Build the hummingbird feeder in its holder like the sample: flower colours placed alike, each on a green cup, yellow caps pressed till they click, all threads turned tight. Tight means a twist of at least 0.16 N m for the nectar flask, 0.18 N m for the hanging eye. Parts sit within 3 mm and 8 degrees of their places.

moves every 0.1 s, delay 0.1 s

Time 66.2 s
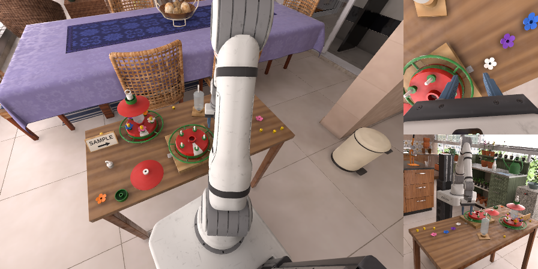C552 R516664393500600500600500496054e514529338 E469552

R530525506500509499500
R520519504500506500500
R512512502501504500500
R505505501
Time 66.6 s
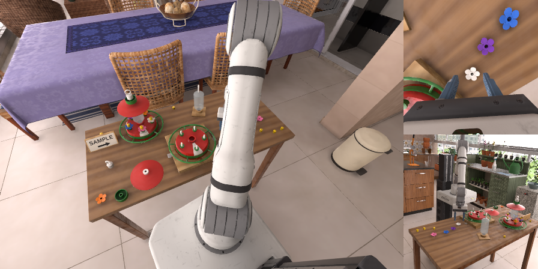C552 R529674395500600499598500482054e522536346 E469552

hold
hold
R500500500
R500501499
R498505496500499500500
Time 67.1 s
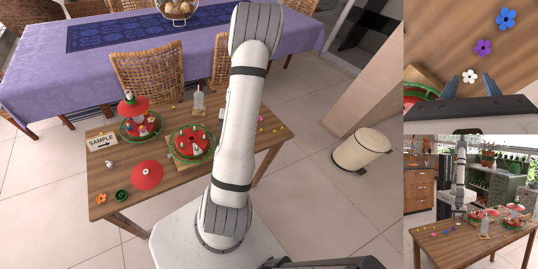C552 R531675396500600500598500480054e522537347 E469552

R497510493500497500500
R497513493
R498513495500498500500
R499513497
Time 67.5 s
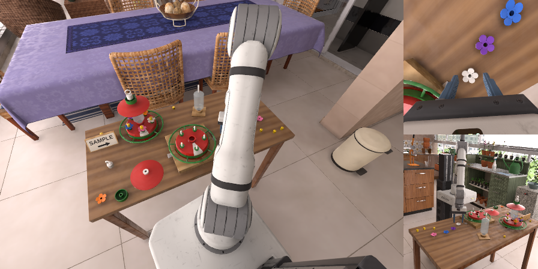C552 R530679393500600500599500483054e522538349 E469552

R499513499
R500510500
R500506500500500500460
R500503500500500500460
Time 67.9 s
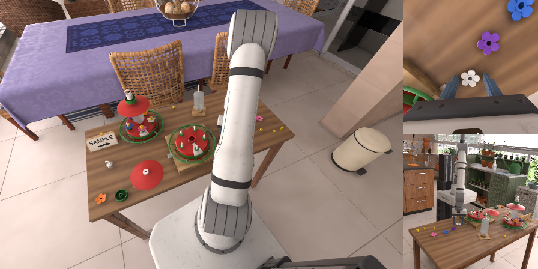C552 R529684393500600500599500484054e523541352 E469552

R500501500500500500460
R500500500500500500460
R500499500500500500460
R500500500500500500490
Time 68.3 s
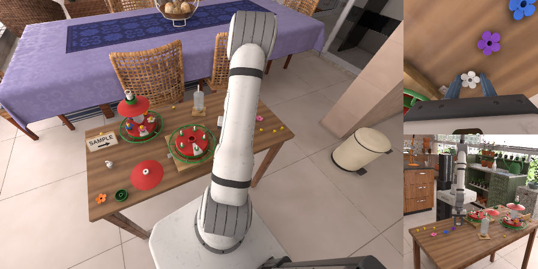C552 R529685393500600500599500484040e523542353 E469552

R500499500500500500490
R499492499500500500490
R497483498500498500500
R492471496500495500500
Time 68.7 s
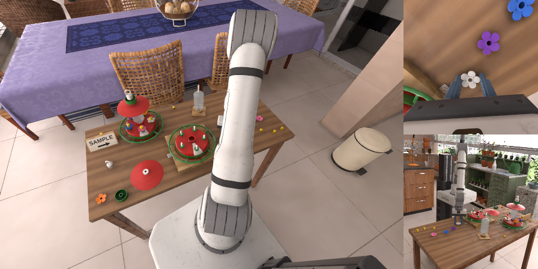C552 R529682392500600500599500484039e523541352 E469552

R485461493500491500500
R475457488500486500500
R468459484500482500500
R463464483499479500500
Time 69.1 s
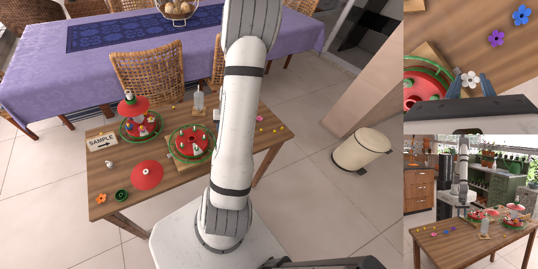C552 R521666389500600500600500500039e517531340 E469552

R461470482499478500500
R462482482499478500500
R466493484500481501500
R476500488500486501500
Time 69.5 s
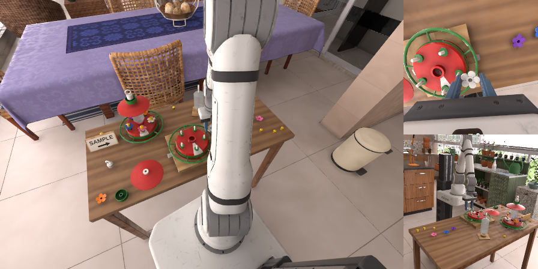C552 R506656381501600500595499531039e509522327 E469552

R485502493500491501500
R493502496
hold
R500500501500500500500
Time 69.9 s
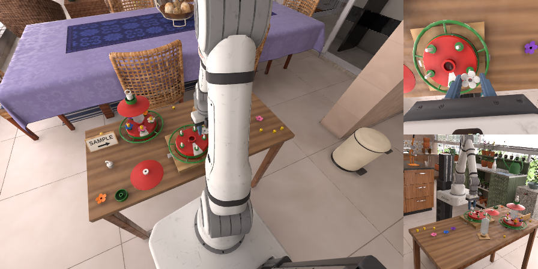C552 R500656378500600500591500542039e506522324 E469552

hold
R500501500
R500506499
R499511499
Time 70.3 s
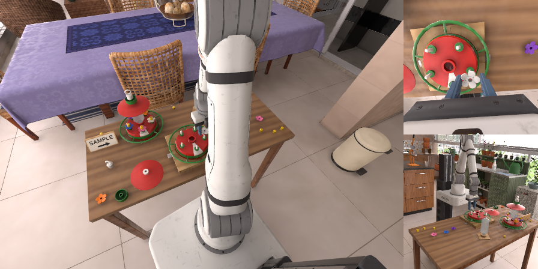C552 R500657379500600500591500542039e506522325 E469552

R499511500
R500509500
R501510500
R500513500
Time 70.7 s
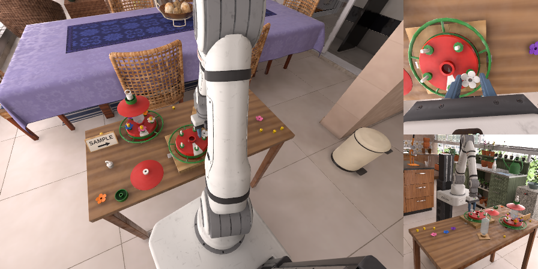C552 R500661379500600500591500542039e506523328 E469552

R500513500
R500510500
R500506500
hold
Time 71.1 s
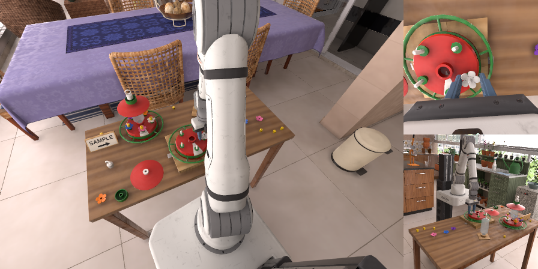C552 R500666379500600500591500542039e505526333 E469552

hold
hold
R500499500500500500512
R500498500
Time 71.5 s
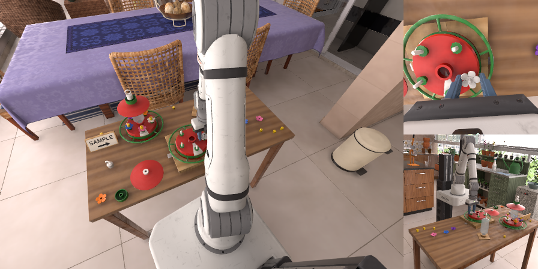C552 R500667378500600500591500542039e505526333 E469552

R500497500
R500496500
R501492500
R502486501
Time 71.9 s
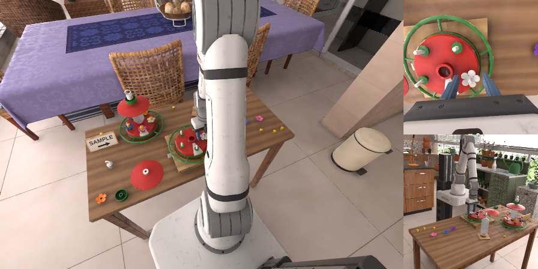C552 R500665378500600500591500542051e505526332 E469552

R505481503500502500500
R511479508500504500503
R522486516500508500500
R532495523500512500500
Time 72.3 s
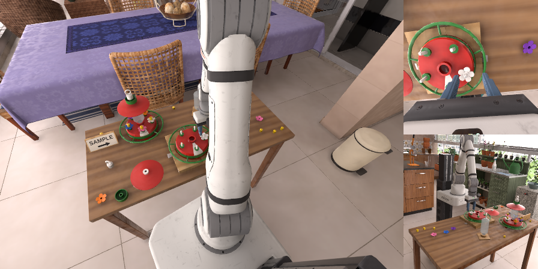C552 R503657381500600500593500538054e507523327 E469552

R538507527499514500500
R539515528500514500500
R539521528500514499500
R539522528500514499500
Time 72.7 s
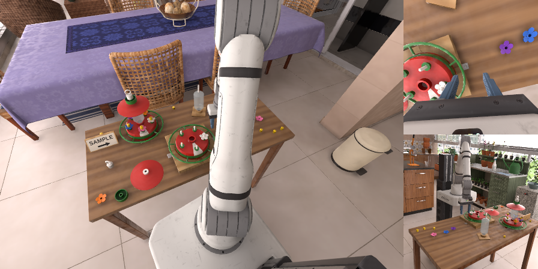C552 R519661392499600500598501518054e514527335 E469552

R539523528500514499500
R538522527501513500500
R533519523501512500500
R527516519500510499500
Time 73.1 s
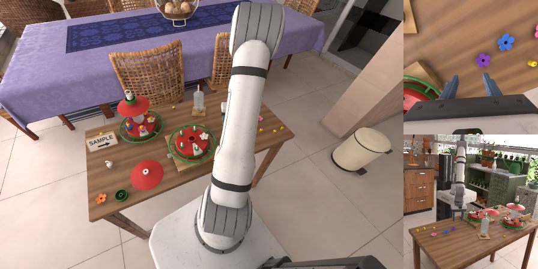C552 R535671404499600499600501499054e523537347 E469552

R519511513500507499500
R512507509501504500500
R506502504501502500500
hold
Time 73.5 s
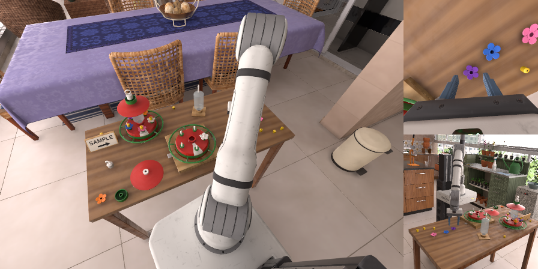C552 R542675409500600500599500489054e528543353 E469552

R499500500
hold
R500502500
R499509499
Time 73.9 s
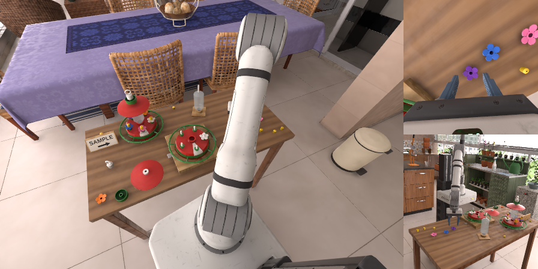C552 R542675409500600500599500489054e528543353 E469552

R499516498
R499519499500501500500
R500517500
R500513500
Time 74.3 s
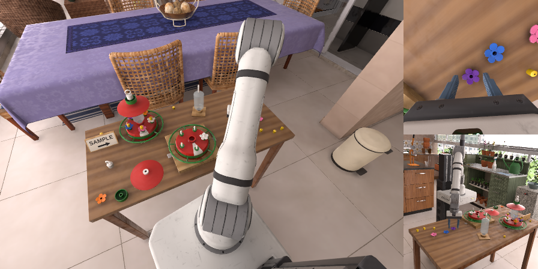C552 R542682409500600500599500489054e529546356 E469552

R500509500500500500460
R500504500500500500460
R500501500500500500460
R500499500500500500460
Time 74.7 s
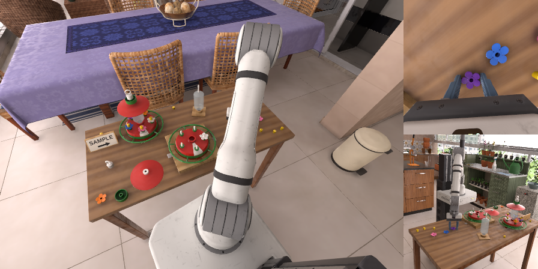C552 R542685409500600500599500488040e529549358 E469552

R500500499500500500490
R500500500500500500490
R500499500500500500490
R498493499
R494486497
R482479493
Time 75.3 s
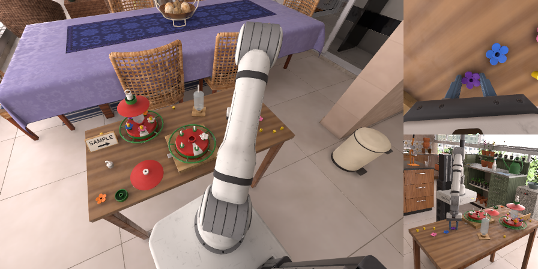C552 R541683408500600500599500488039e528546356 E469552

R469475490500501500500
R459472486
R455472484500502500500
R454473484
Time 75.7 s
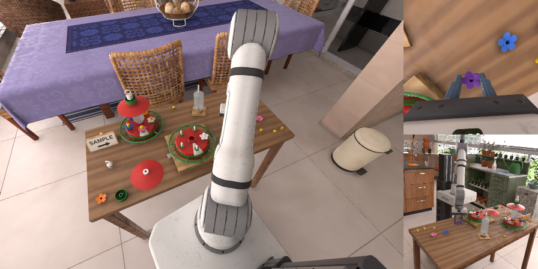C552 R530674405500600500599500487039e522539350 E469552

R454473484499501501500
R454473484499501501500
R453474484500502501500
R451479483500502501500
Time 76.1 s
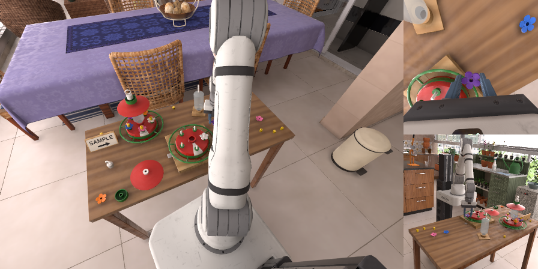C552 R511662398501600500599499485039e511530340 E469552

R450485483499502501500
R448493482499502500500
R448498483
R453501484500501501500
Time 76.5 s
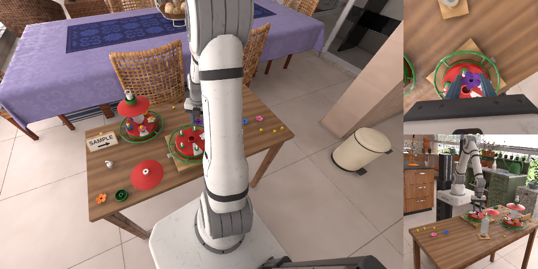C552 R489655390501600500598499482039e501525331 E469552

R461501487500502501500
R473502491
R484503494
R493503498
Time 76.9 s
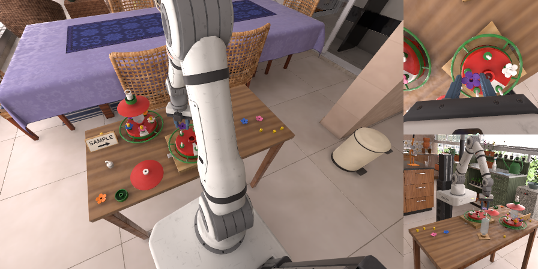C552 R473656385501600500598499480039e494525329 E469552

hold
hold
hold
R501506500
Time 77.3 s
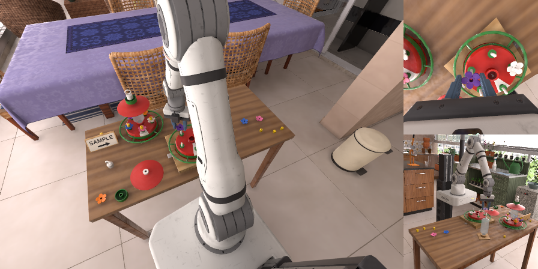C552 R471657384500600500598500480039e493526329 E469552

R501511501
R501512501
R501509501
R501511500
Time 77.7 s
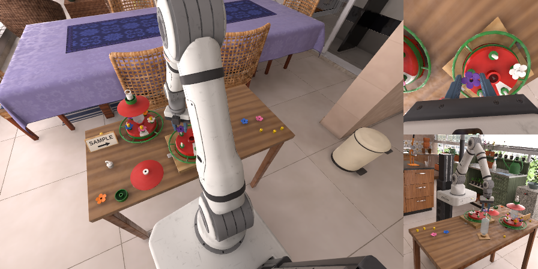C552 R472661384500600500598500480039e492528332 E469552

R500513500
R500513500
R500510500
R500506500
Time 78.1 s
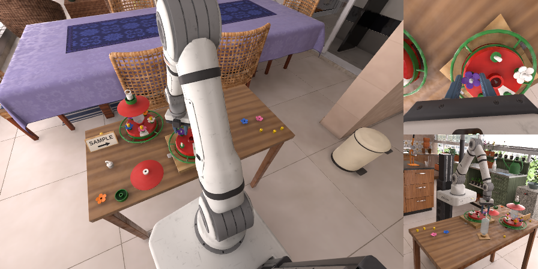C552 R472666384500600500598500480039e491530335 E469552

hold
hold
R500499500500500500512
hold
R500497500
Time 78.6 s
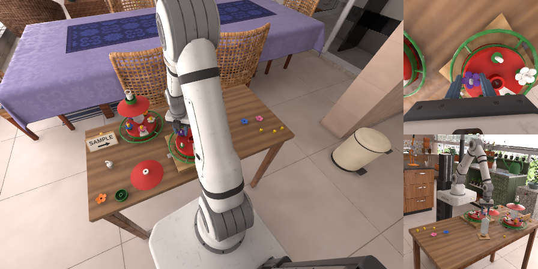C552 R471667384500600500598500480041e490530336 E469552

R500496500
R501491500
R502485501
R507480503
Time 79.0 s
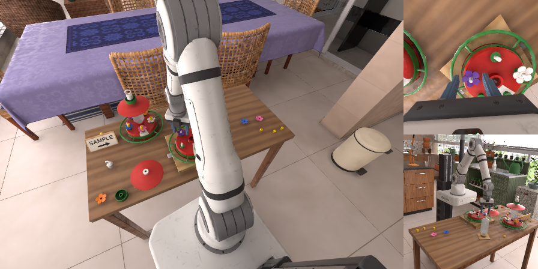C552 R472663385500600500598500480051e492528333 E469552

R515479505500500500503
R529485511
R540493516
R547498520
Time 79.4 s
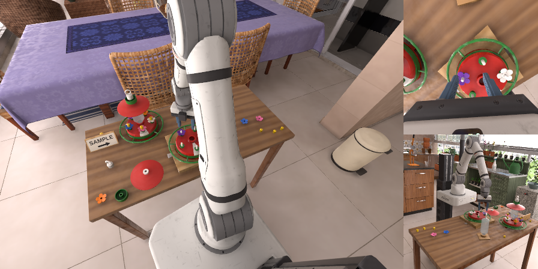C552 R480657388500600500598500480054e496526331 E469552

R550500520
R551503520
R551506520
R550511520
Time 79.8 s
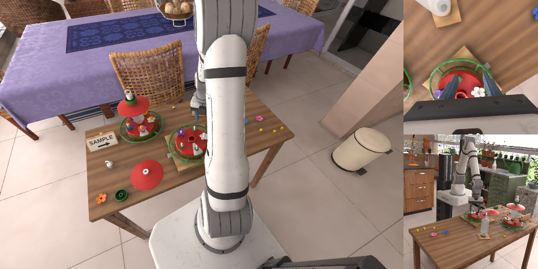C552 R501657397500600499598500480054e505527335 E469552

R549514520
R549516520
R549517519
R549516519
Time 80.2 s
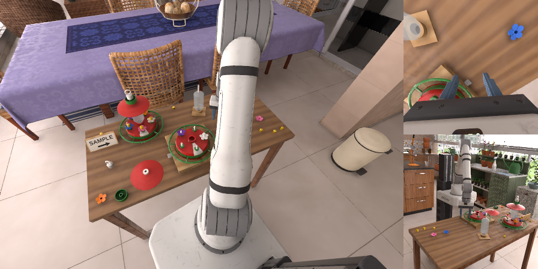C552 R522663405499600499598500480054e516533343 E469552

R549516519
R548516519
R547516519
R542514517
